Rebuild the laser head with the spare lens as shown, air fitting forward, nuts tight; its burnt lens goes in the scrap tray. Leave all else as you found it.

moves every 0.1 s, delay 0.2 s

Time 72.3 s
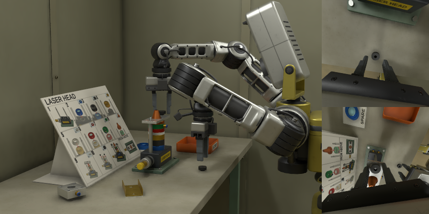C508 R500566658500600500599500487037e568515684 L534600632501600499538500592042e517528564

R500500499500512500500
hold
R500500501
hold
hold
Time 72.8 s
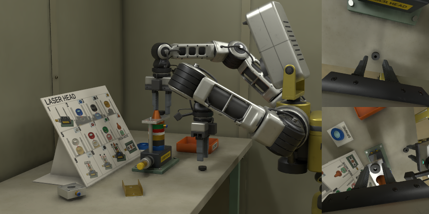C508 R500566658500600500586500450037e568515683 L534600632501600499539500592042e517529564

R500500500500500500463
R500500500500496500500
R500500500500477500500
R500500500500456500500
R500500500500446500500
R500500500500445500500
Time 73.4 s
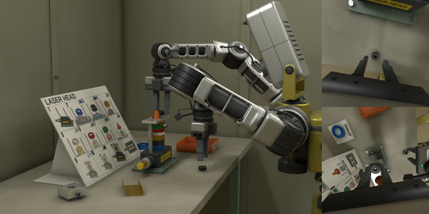C508 R500566658500600500596500471026e567516685 L534600632500600499538500592042e517529564

R500500500500445500500
R500500500500444500500
R500500500500444500500
R500500500500444500500e497505504
R500500500500444500500
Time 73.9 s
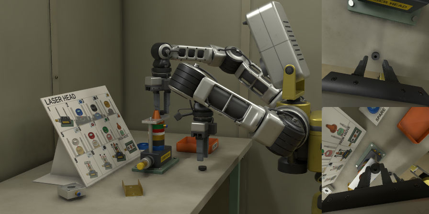C508 R500566658500600500573500568026e564521689 L534600632500600499538500592042e517528564

R500500500500444500500
R500500500500445500500
R500500500500445500500
R500500499500444500500
R500500499500444500500
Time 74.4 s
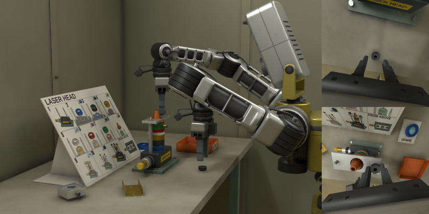C508 R500566659500600500489500599026e563524691 L534600632501600499538500592042e517528564

R500500499499444500500e498505502
R500500499499444500500
R500500499500444500500
R500500499499444500500
R500500499499444500500
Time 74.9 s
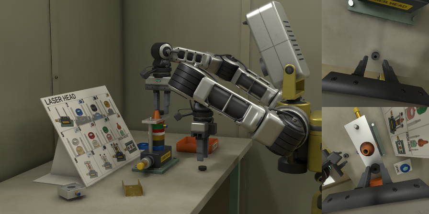C508 R500566659500600500405500531026e561529693 L534601632501600499539500592042e517528564

R500500499500444500500
R500500499500445500500
R500500499499445500500
R500500499500444500500e499501500
R500500499500444500500e502495499
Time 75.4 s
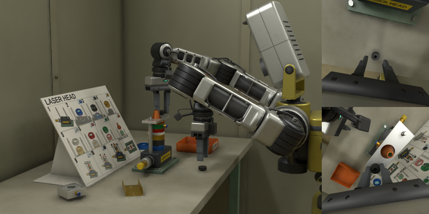C508 R500566659500600500419500442026e559532694 L534600632500600499538500592042e517528564

R500500499499444500500
R500500500500448500500
R500500500500467500500
hold
R500500500500498500500
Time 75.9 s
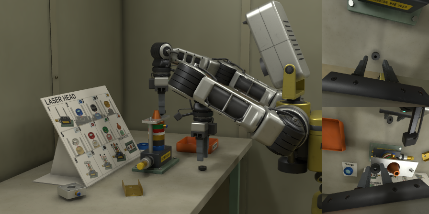C508 R500566658500600500513500401026e559533694 L534600632501600499538500592042e517528564

hold
hold
R500500500500500500511
hold
hold
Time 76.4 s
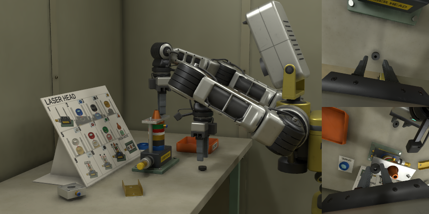C508 R500566658500600500518500402026e559533694 L534600632501600499538500592042e517528564

hold
R500500500500504500500
R500500500500523500500
R500500500500544500500e503493498
R500499500500554500500
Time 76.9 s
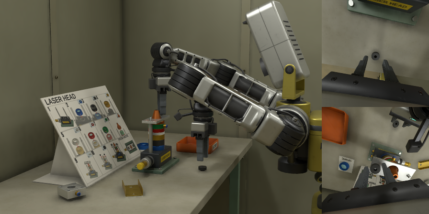C508 R500566658500600500511500401037e559533694 L534600632501600499538500592042e517528564

R500499500500556500500
R500500500500556500500
R500500500500556500500
R501500499499556500500
R500500500500556500500e504491497
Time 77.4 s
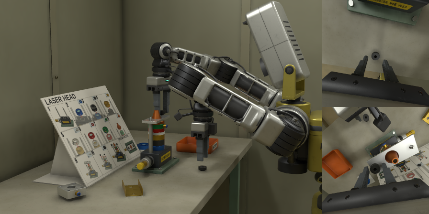C508 R500565659500600500429500429037e560530693 L534600632501600499539500592042e517528564

R500500500500555500500
R500500500500555500500
R500500500500556500500
R500500500500556500500
R500500500500556500500
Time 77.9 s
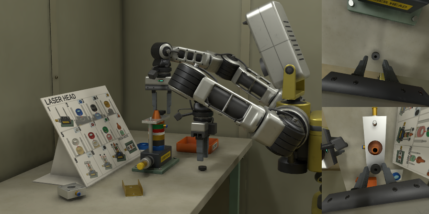C508 R500566658500600500403500525037e562526692 L534600632500600499538500592042e517528564

R500500500500556500500e505490495
R500500500500555500500
R500499500500555500500
R500500500500556500500
R500500500500556500500
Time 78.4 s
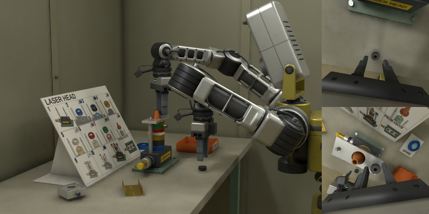C508 R500566658500600500483500599037e564521690 L534600632500600499538500592042e517528564

R500500500500556500500e504490491
R500500500500556500500
R500499500500555500500
R500500500500555500500
R500500500500556499500
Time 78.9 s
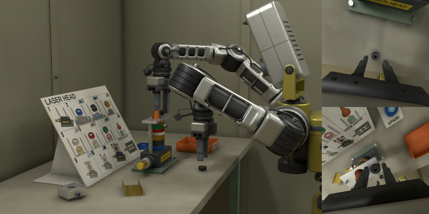C508 R500566658500600500577500564037e567517686 L534600632501600499538500592042e517529564

R500500500500556499500e501497495
R500500500500556500500
R500500500500552500500e500499500
R500500500501532500500
R500500501500511500500
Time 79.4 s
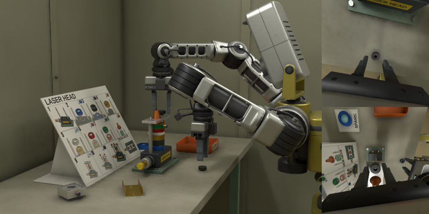C508 R500565658500600500594500466037e568514683 L534600632500600499538500592042e517528564

R500500500500502500500
hold
hold
R500500500500499500463
R500500500500496500500
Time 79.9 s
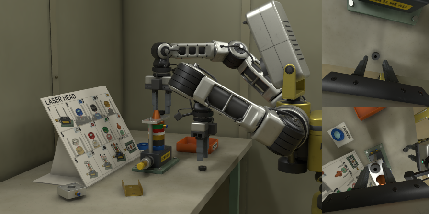C508 R500565658500600500586500449037e568515683 L534600632501600499538500592042e517528564

R500500500500477500500
R500500500500456500500
R500500500500446500500
R500500500500444500500
R500500500500444500500
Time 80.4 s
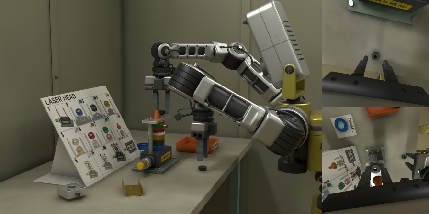C508 R500565658500600500600500491026e566517686 L534600632500600499538500592042e517528564

R500500500500444500500
R500500500500444500500
R500500500500445500500
R499500500500445500500
R499500500500444500500e497506503
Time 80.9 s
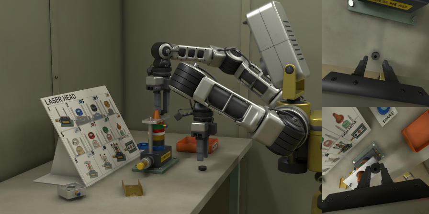C508 R500565658500600501566500575026e564521689 L534600632500600499538500592042e517528564

R499501500500444500500
R499501500500444500500
R499501500500444500500
R499501499500444500500
R499501499500444500500
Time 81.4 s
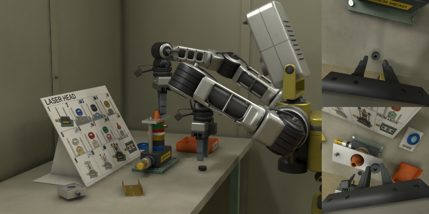C508 R500565659500600500459500591026e562526692 L534600632500600499538500592042e517528564

R499501499500444500500
R500501499500444500500e498504501
R500501499499444500500
R500501499499444500500
R500501499500444500500
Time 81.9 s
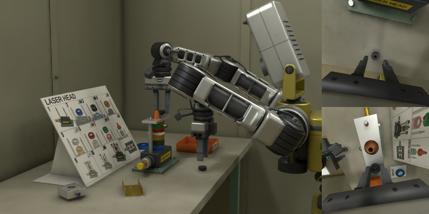C508 R500565659500600500402500521026e561529693 L534601632500600499538500592042e517528564

R500500499500444500500
R500500499500444500500
R500499499500445500500e500499499
R500499499500445500500e502495498
R500499500500444500500
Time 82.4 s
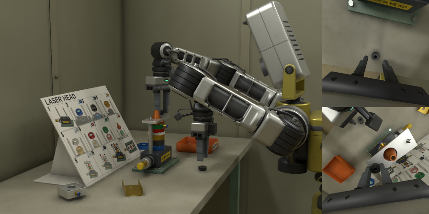C508 R500565659500600500441500419026e559532694 L534600632501600499538500592042e517528564

R501499500500447500500
R501497500500467499500
R500496500
hold
hold
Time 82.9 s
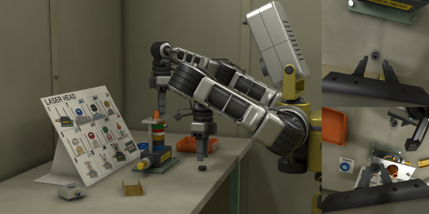C508 R500564658501600500518500402026e559532693 L534600632501600499538500592042e517528564

hold
R500495500
R500490500
R501488499
R500489500
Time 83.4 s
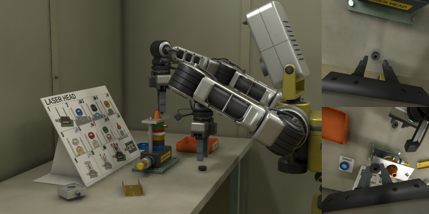C508 R500563658501600500517500402026e559531692 L534600632501600499538500592042e517528564

R500493500
hold
R500500500
hold
R500500501 L500500500500500500511
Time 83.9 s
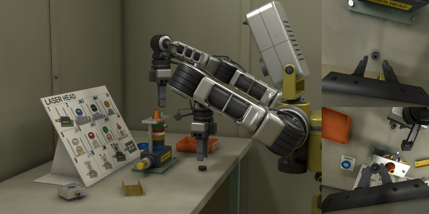C508 R500559658501600500517500402026e559530691 L534600632501600499538500592042e517528564

R503500506500502500500 L499498500501502501500
R508501514500506500500 L497494500501504501515
R514503525500513500500 L494485499500509500500
R519508532500519500500e523498535 L491476499500514500500
R521518533500525500500e525501537 L489467500500520500500
R521527529500529500500e524508536 L486461501500524500500
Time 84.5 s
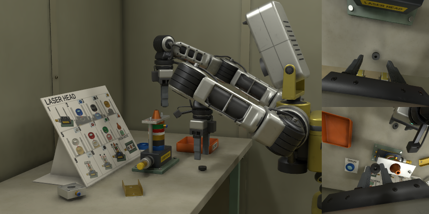C508 R504560666500600500504500400026e565530701 L532596632500600500548500588068e517528562

R519537523500532499500e521513532 L484459502500526500500
R518541516500533499500e519514527 L483459504500527500503
R521542510500534500500e519513524 L481459506500528500500
R525540508500535500500e521512523 L478461507500529500500
R530536507499536500500e524510522 L475464508499529501500
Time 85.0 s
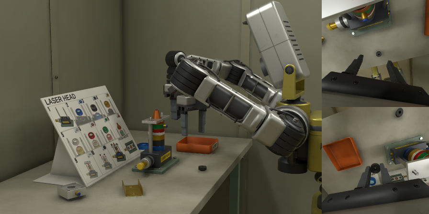C508 R515578679500600500449500414026e577536718 L524575633500600501582499557071e518526561

R535531507499536500500 L471468510499530501500
R540526505500536500500 L467474513500531500500
R542522503500536499500 L465482515500532500500e506498526
R540520498500535499500 L464493517500531501500e508497528
R536520494500532500500 L466500517500528501500e506503530
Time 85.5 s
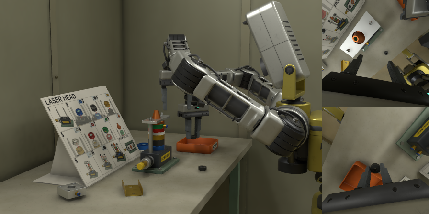C508 R532594682499600500409499458026e588540727 L511558638501600500599499511071e519526570

R525520492500524500500 L474506514500521501500
R515518493500515499500 L483508510500514501500
R507515496500507499500 L492505505500507501500
R502512499
R500509500
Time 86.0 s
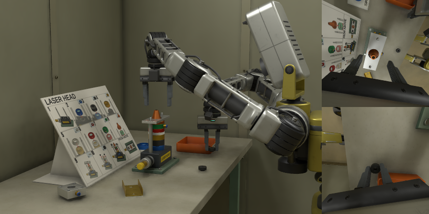C508 R548606679500600500400500507026e596544732 L496558646501600500594499465071e522528584

R500506500
hold
hold
R500501500500500500516
L500501501500500501500
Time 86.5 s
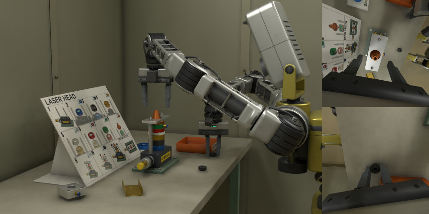C508 R548609679500600500400500508026e596545732 L495558646501600500594499465071e522528584

R500500500 L500504501
R500498500 L500508500
R500495500 L499514499
R500492500 L500519500
R500486500 L500519500
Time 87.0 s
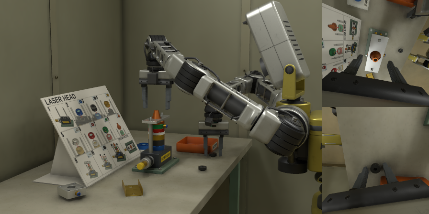C508 R548609679500600500400500508042e596545732 L495560646500600500594500465071e521528583

R500481500 L500516500
R500483500 L500512500
R500489500 L500508500
hold
R499498500
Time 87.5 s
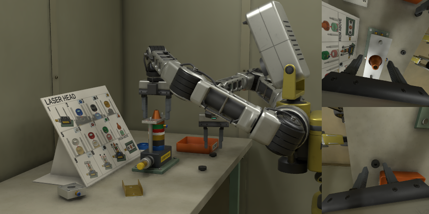C508 R548601679500600500400500508042e597542732 L495569646500600500594500465071e518532580

hold
R500500500
L500500500500500500460
L500500500500500500460
L500500500501500500460
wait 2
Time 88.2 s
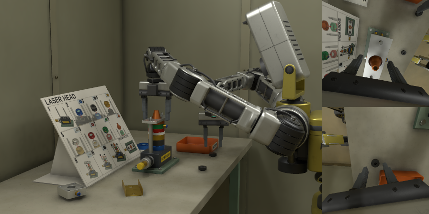C508 R548601679500600500400500508042e597542731 L495569646500600500594500465071e518532579

hold
L500499500499500500460
L500496500499500500490
L500492500500500500490
L501488500501500500490
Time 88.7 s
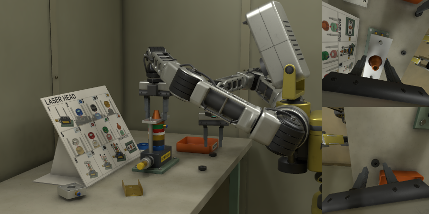C508 R548601679500600500400500508042e597542731 L495569646500600500594500465051e518532580

L501486500
L500484500e506491506
L499482500e508490507
Re502497500 L500482500
L500484500
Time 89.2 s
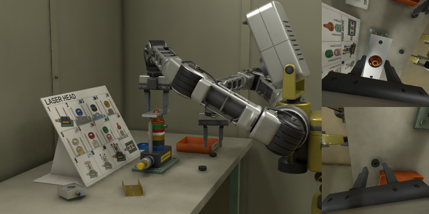C508 R548601679500600500400500508042e597542731 L495563646500600501594500465051e520530581

L500490500
hold
L500500500
hold
L501499499
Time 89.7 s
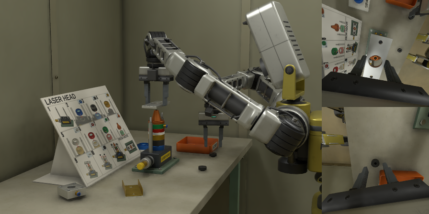C508 R548601679500600500400500508042e598541731 L495557646500600501594500465051e522527584

L505497496
R500500500500500500510 L510496491
R498498499 L517498482
R495494497500501500514 L523502475
R490487493500502500500 L523511471e492499460
R485479490500503500500 L520521470499500499500e492504460
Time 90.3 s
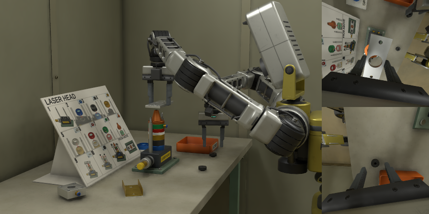C508 R548600679500600500400500508052e597541731 L500556642499600501594501465051e521526577

R480472487500504500500 L516530471e492510463
R478468484500504500500 L512536473e492515466
R476465483500504500500 L509538475e493517469
R476464483500504500500 L507539477e494517471
R476465483500505500500 L505540477e496517472
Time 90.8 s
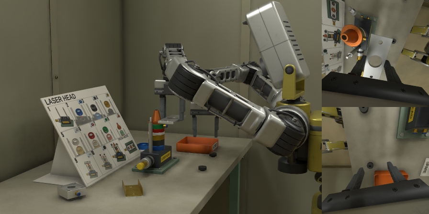C508 R539588673500600500401500514066e589534725 L509568626500600500594500465051e516529556

R475465483501505501500 L504540477
R473467482501504501500 L504539476
R471469482500504500500 L504537476
R468473481500505500500 L503535475
R466476481500505500500 L503532477
